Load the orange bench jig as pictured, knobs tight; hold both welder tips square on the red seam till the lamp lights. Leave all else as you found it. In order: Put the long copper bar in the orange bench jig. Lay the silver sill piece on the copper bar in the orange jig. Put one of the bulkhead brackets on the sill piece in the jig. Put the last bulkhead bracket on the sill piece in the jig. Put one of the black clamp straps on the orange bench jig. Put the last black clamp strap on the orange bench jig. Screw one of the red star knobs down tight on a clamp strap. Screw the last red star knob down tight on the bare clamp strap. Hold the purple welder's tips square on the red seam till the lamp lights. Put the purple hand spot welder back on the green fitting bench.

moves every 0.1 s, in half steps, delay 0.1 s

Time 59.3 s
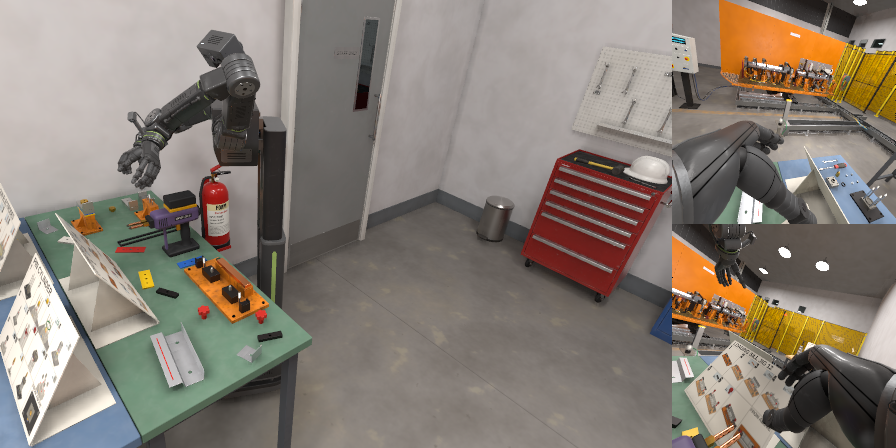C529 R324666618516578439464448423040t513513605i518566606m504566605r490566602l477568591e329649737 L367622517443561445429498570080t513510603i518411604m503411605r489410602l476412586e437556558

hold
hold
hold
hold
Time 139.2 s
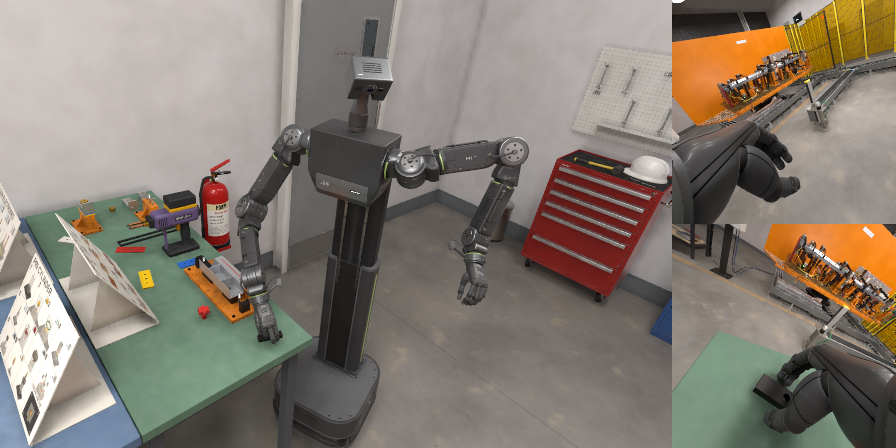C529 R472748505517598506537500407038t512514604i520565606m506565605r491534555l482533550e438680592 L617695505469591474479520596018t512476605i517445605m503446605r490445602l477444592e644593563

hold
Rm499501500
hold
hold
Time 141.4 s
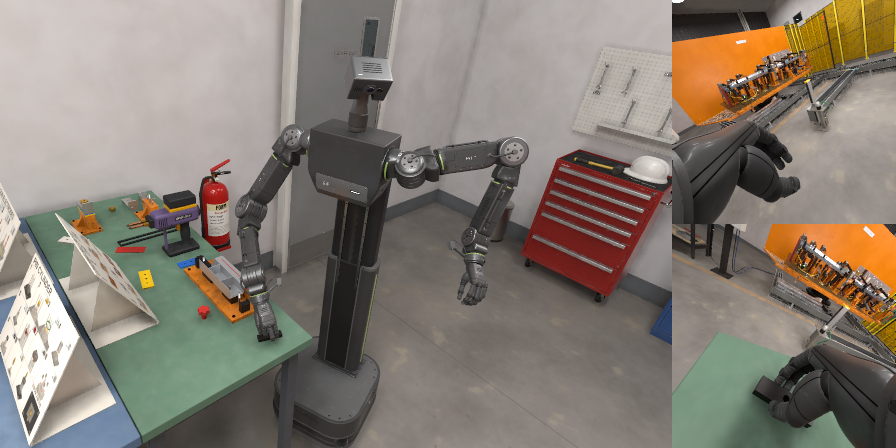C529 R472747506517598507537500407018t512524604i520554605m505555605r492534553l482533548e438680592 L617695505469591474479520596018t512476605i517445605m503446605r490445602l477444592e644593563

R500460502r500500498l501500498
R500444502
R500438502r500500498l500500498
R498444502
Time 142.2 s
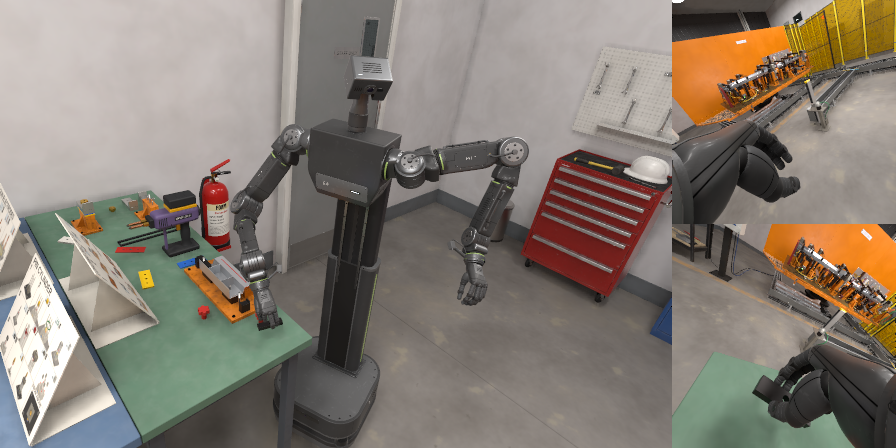C529 R471733506517598507537500407018t512524604i520554605m505555605r492535548l482534543e433678594 L617695505469591474479520596018t512476605i517445605m503446605r490445602l477444592e644593563

R500498502
Rr500501499l500501499
R498496504500502500500
R488482512500512500500
R475468523500524500500
R461450537498542500500
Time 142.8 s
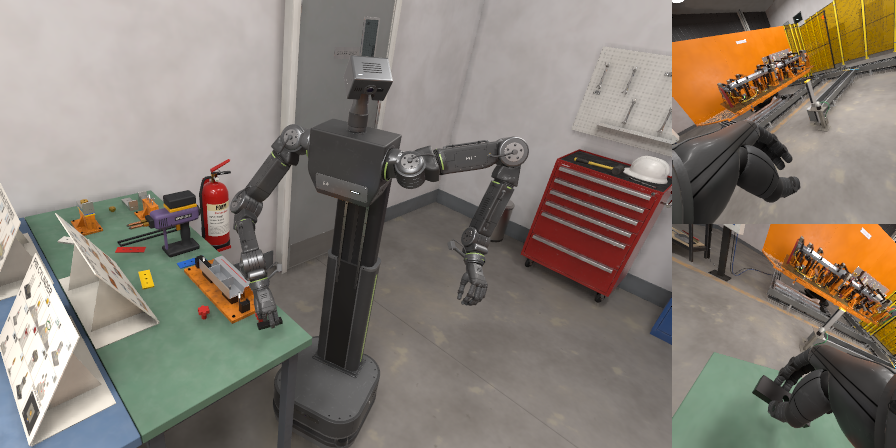C529 R470731507517598506531500405018t512524604i520554605m505555605r492536547l482535542e433678597 L617695505469591474479520596018t512476605i517445605m503446605r490445602l477444592e644593563

R449442549498554498500
R443446557500562498500
R441456559500564498500
R441472557500566498500
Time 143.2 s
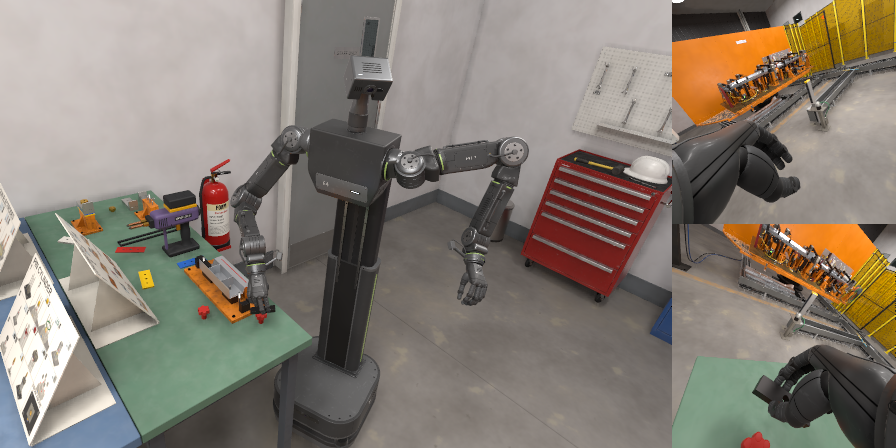C529 R462723514519598500503500400018t512524604i520554605m505555605r492536547l482535542e431678611 L617695505469591474479520596018t512476605i517445605m503446605r490445602l477444592e644593563

R441484555500566498500
R441494555500566498500
R441498557502566500500
R441500557502564500500
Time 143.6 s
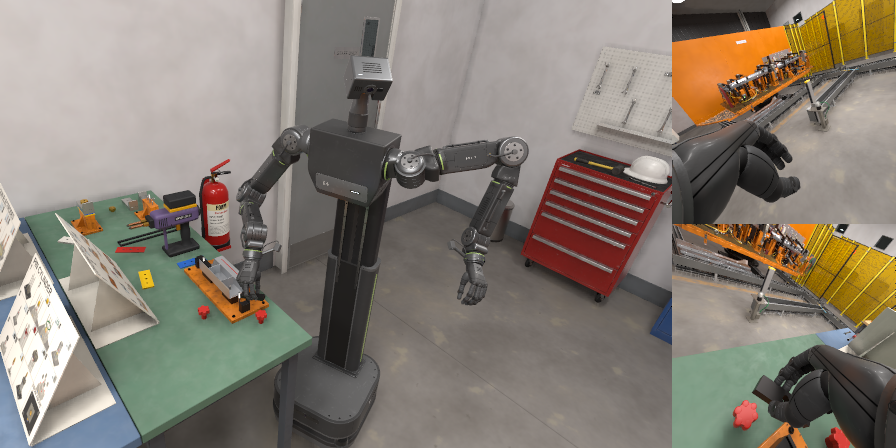C529 R451720524519598492460500409018t512524604i520554605m505555605r492536547l482535542e436679623 L617695505469591474479520596018t512476605i517445605m503446605r490445602l477444592e644593563

R445502553502562500500
R451508549500556500500
R457514541500548500500
R469526529500532500500
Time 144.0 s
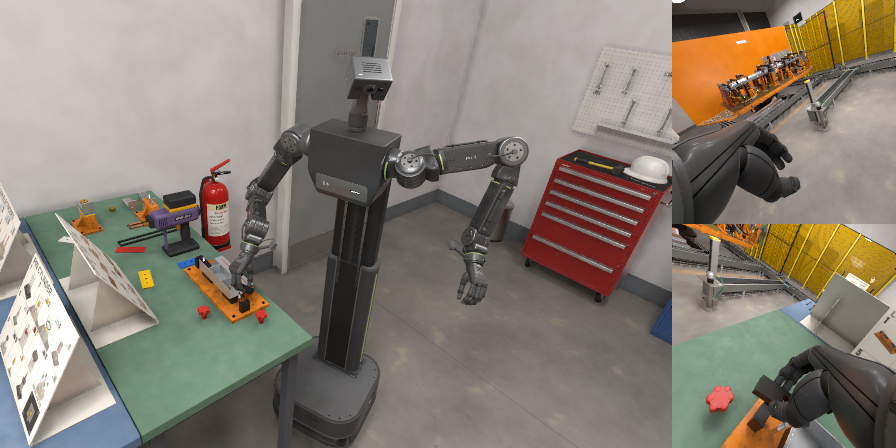C529 R443720531516598486434500425018t512524604i520554605m505555605r492536547l482535542e442681631 L617695505469591474479520596018t512476605i517445605m503446605r490445602l477444592e644593563

R482534516502518500500
R492530508502508500500
hold
hold
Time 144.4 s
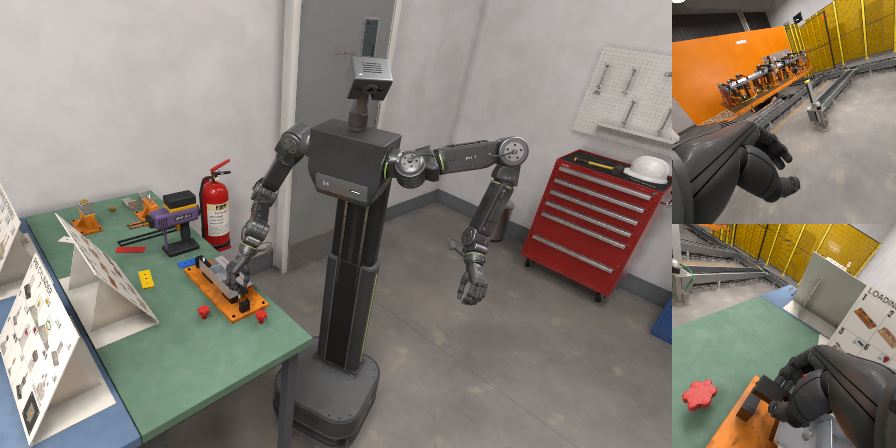C529 R439726534515598485426501433018t512524604i520554605m505555605r492536547l482535542e445682632 L617695505469591474479520596018t512476605i517445605m503446605r490445602l477444592e644593563

hold
hold
R500502502498498500500
R498506502496496498500
R496510504494494496500
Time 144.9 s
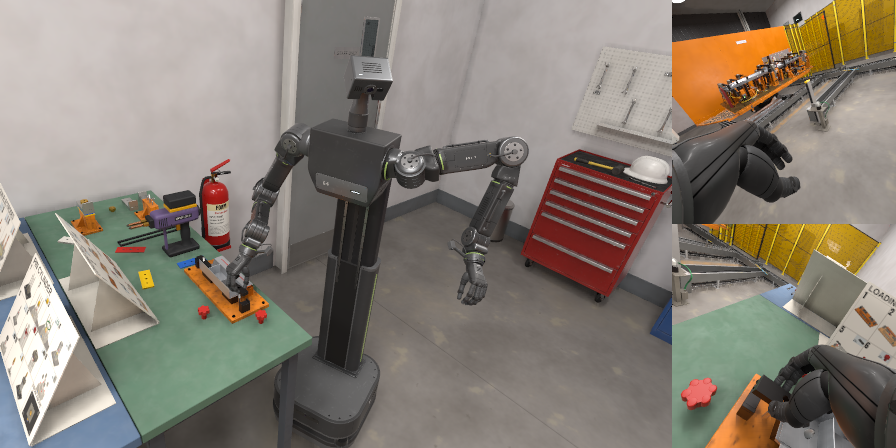C529 R440726534515598485426501433018t512524604i520554605m505555605r492536547l482535542e445682633 L617695505469591474479520596018t512476605i517445605m503446605r490445602l477444592e644593563

R496512504
R498514504496496498500
R498514502498498498500
R498512502
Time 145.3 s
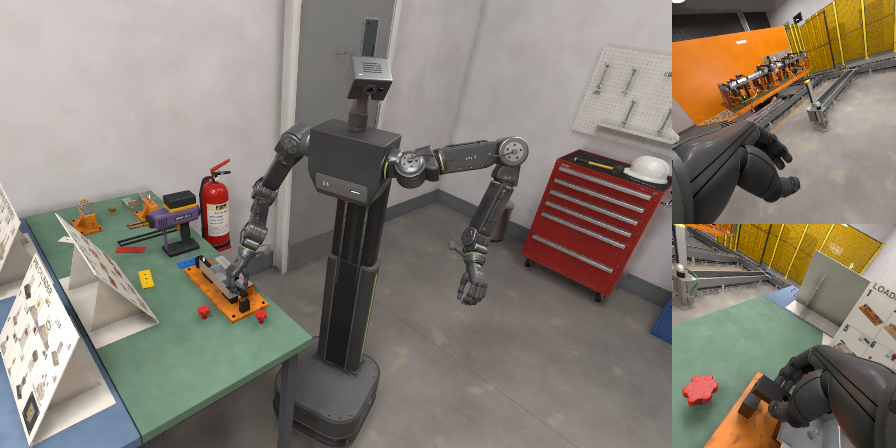C529 R439729535517597483428501431018t512524604i520554605m505555605r492536547l482535542e445681634 L617695505469591474479520596018t512476605i517445605m503446605r490445602l477444592e644593563

R498512502
R500512502
R500514502
R498514502
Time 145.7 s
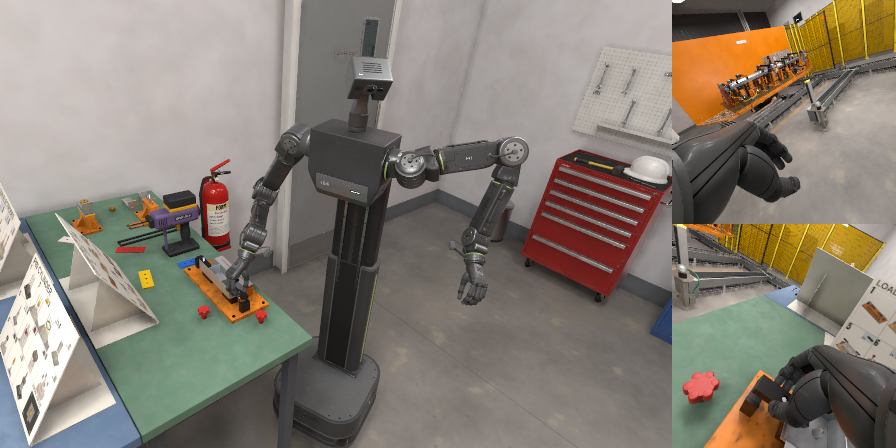C529 R439731534518597483428501431018t512524604i520554605m505555605r492536547l482535542e445681634 L617695505469591474479520596018t512476605i517445605m503446605r490445602l477444592e644593563

R498514502
R498514502
R498514502
R498514502
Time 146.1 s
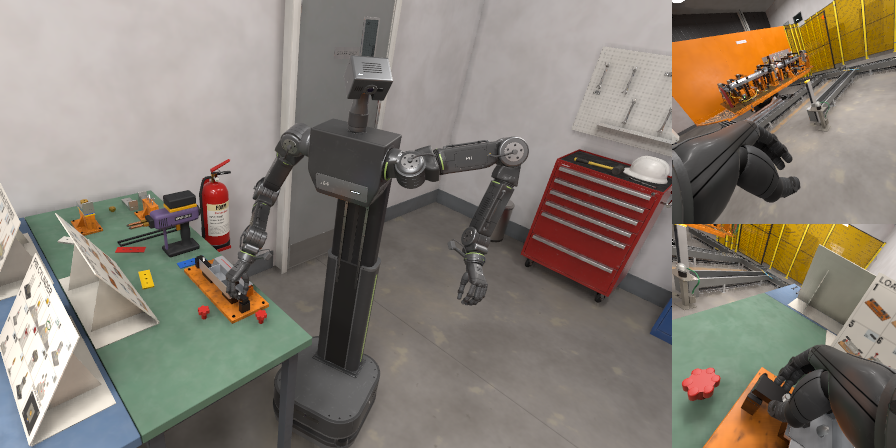C529 R439734534518597483428501431018t513524604i520554605m505554605r492536547l482535542e446682634 L617695505469591474479520596018t512476605i517445605m503446605r490445602l477444592e644593563

R498514502
R498512502
R498498502
hold
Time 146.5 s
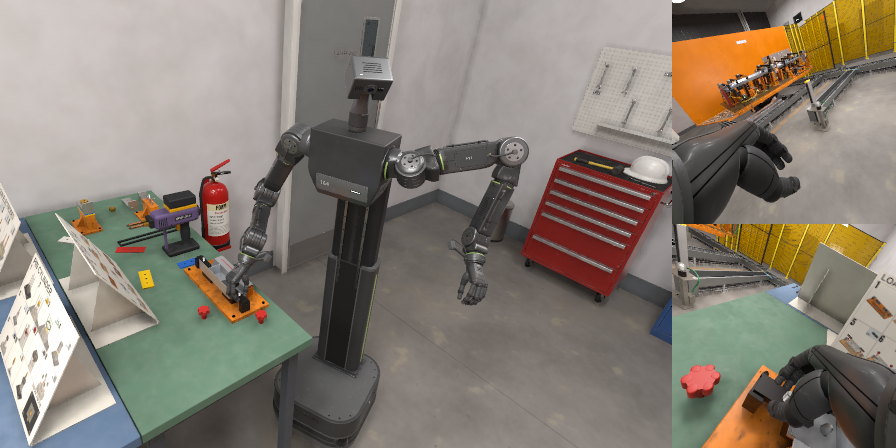C529 R439735535517597483428500431018t513524604i520554605m505554604r492536547l482535542e447682634 L617695505469591474479520596018t512476605i517445605m503446605r490445602l477444592e644593563

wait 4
R498500502t500510497i499495499
Rt500504499i500498499m500498499
Rt500499500i500501500m500501500
Rt500499500
Rt500498500i500502500m500502500
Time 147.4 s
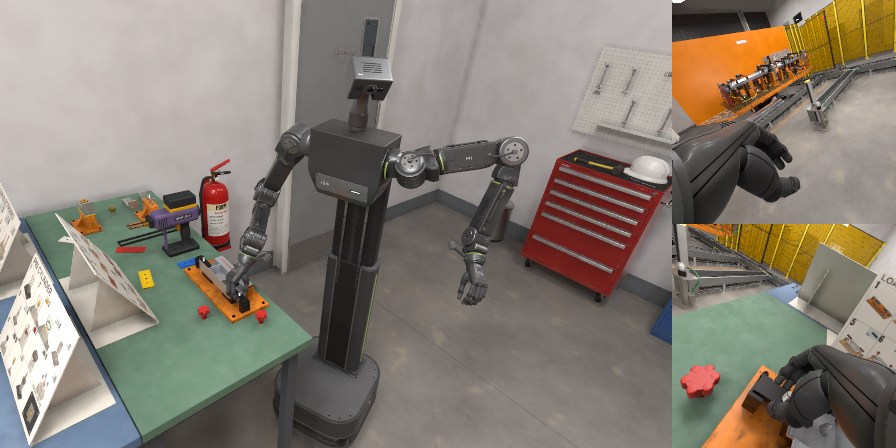C529 R439735535517597483428501431022t513522604i520556605m505556605r492536547l482535542e446682634 L617695505469591474479520596018t512476605i517445605m503446605r490445602l477444592e644593563

Rt500498500i500502500m500502500
Rt500496500i500505500m500505500
Rt500496500i500505500r500498502l500499501
Rt500496500m500504500r500499505l500498504
Rr500499504l501497504
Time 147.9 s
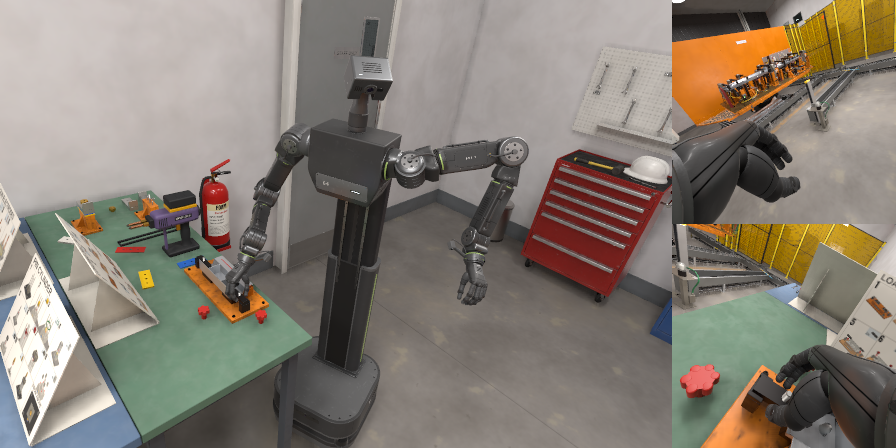C529 R439735535517597483428501431030t513518604i520561605m505561605r492534549l482534544e446682634 L617695505469591474479520596018t512476605i517445605m503446605r490445602l477444592e644593563

Ri500501500l501499505
Rr500500502
hold
R500482502r500500502l500500502
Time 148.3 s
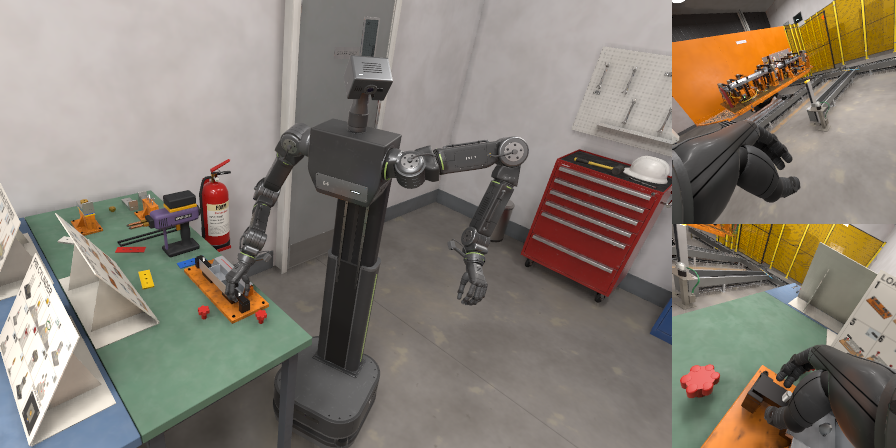C529 R439735535517597483428501431032t513517604i520562605m505562605r492534552l482533548e446682634 L617695505469591474479520596018t512476605i517445605m503446605r490445602l477444592e644593563

R500462502r500500502
R504446498500492502500
R510444492502482506500r500500502l500500501
R520460484504468510500
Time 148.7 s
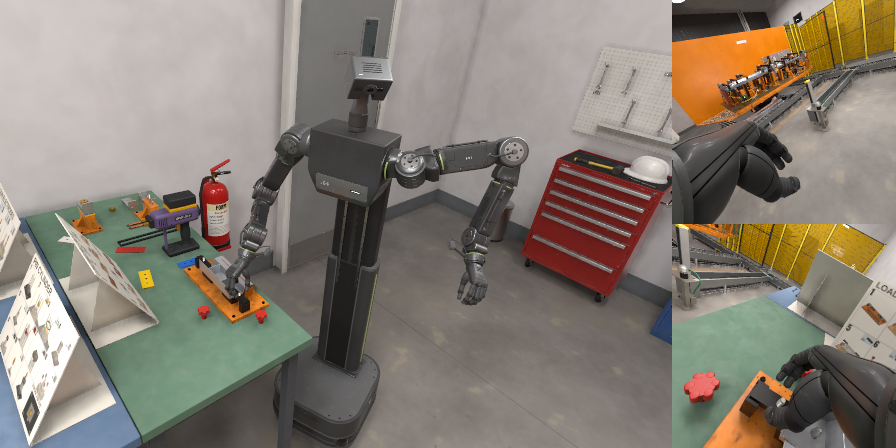C529 R440727534517597484431500428032t513517604i520562605m505562605r492534554l482533550e444680634 L617695505469591474479520596018t512476605i517445605m503446605r490445602l477444592e644593563

R528480479506458512500
R535494475508450514500
R537500475508448514500
R537502475508446516500
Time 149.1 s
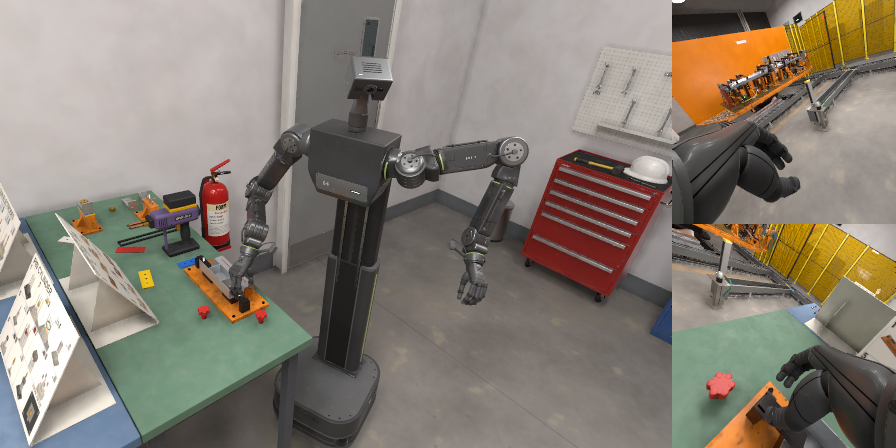C529 R446725530511599492456498410032t513517604i520562605m505562605r492534555l482533550e437679629 L617695505469591474479520596018t512476605i517445605m503446605r490445602l477444592e644593563

R535502475506448516500
R533502477506450514500
R530502479506456512500
R524502485506464510500
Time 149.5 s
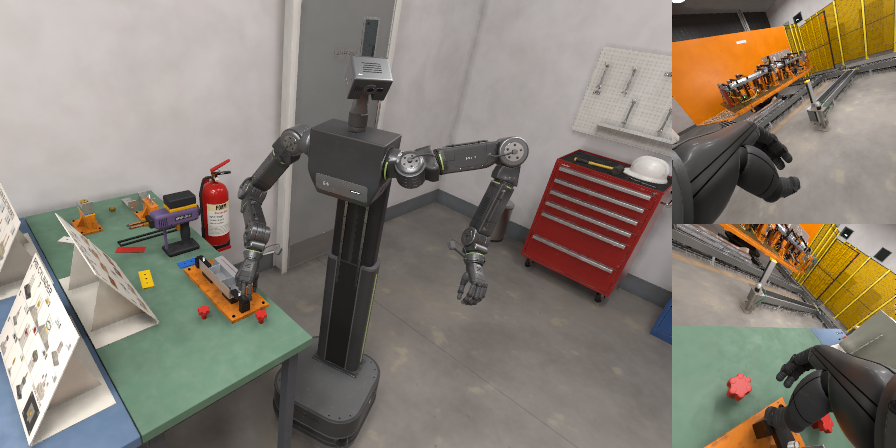C529 R452725526503600498484499401032t513517604i520562605m505562605r492534555l482533550e433677622 L617695505469591474479520596018t512476605i517445605m503446605r490445602l477444592e644593563

R518502488504474508500
R510500494502484504500
hold
hold
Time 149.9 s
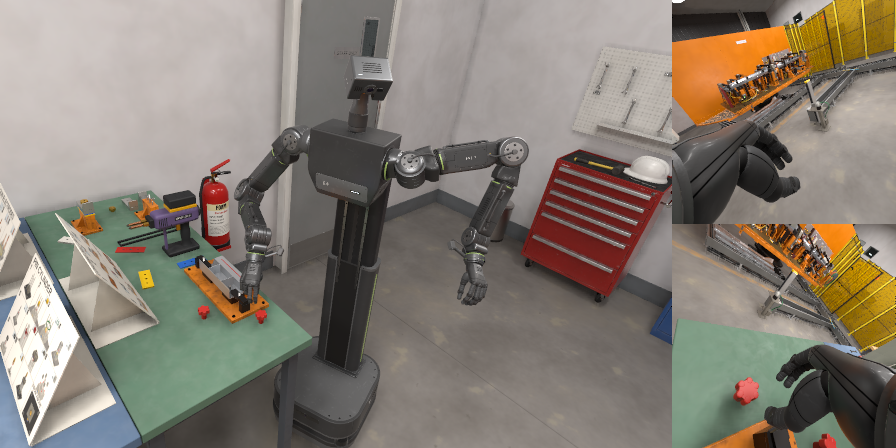C529 R454725525500600500493500400032t513517604i520562605m505562605r492534555l482533550e431677619 L617695505469591474479520596018t512476605i517445605m503446605r490445602l477444592e644593563

hold
Ri500501500
Rt500495501i499507502m499494497
R500500502t500486502i497516502m499482486
Rt500478500i495521500m499475469
Rt500478498i494520497m500483467
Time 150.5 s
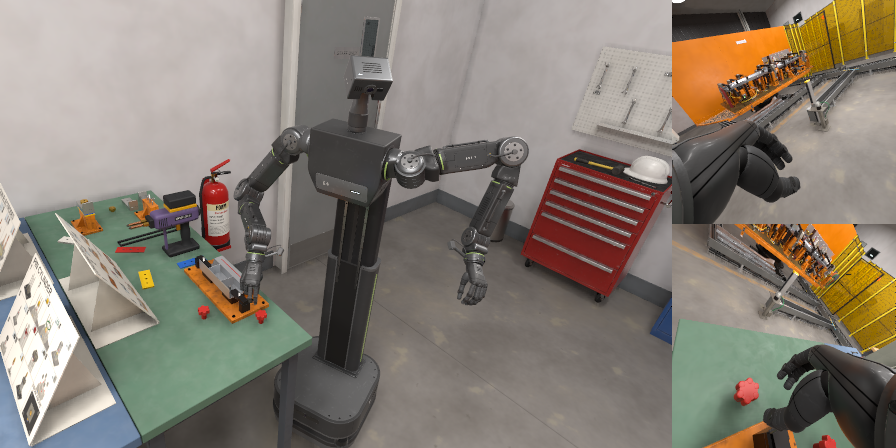C529 R454725525500600500493500400043t513505606i518576607m504544591r492534555l482533550e431677619 L617695505469591474479520596018t512476605i517445605m503446605r490445602l477444592e644593563

Rt500485497m501493473
Ri497506498m501499488
Rm501498494
Rm500499497
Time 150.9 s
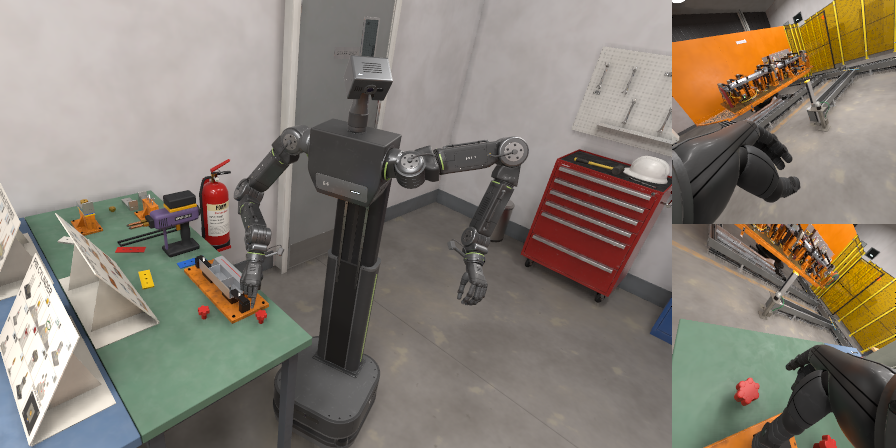C529 R454725525500600500493500400060t513490603i513589604m505537565r492534555l482533550e431677619 L617695505469591474479520596018t512476605i517445605m503446605r490445602l477444592e644593563

R502504500t500505501i500496501
R510518496
R516532492500498500500t500509501i500492501
R520540490t500507501i500493501
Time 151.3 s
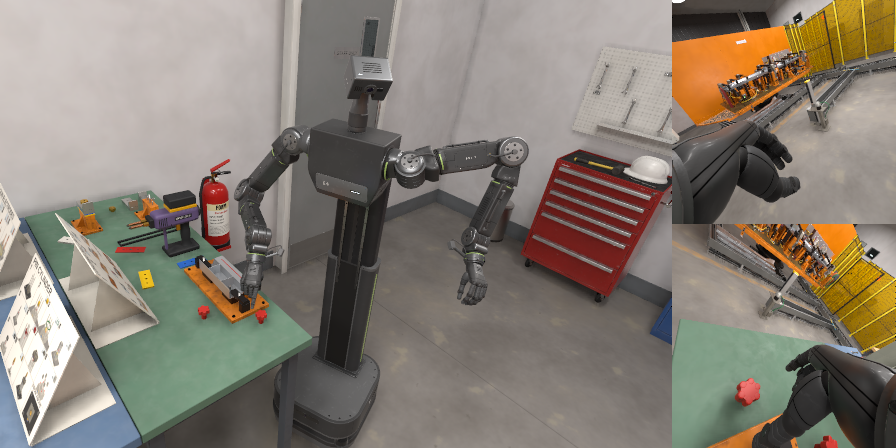C529 R455728524500600500493500400052t513495604i513584605m505536563r492534555l482533550e433678618 L617695505469591474479520596018t512476605i517445605m503446605r490445602l477444592e644593563

R520542490t500506500i500494500
R518546492t500505500i500495500
R514550494t500504500i500496500
R510550496i500498500
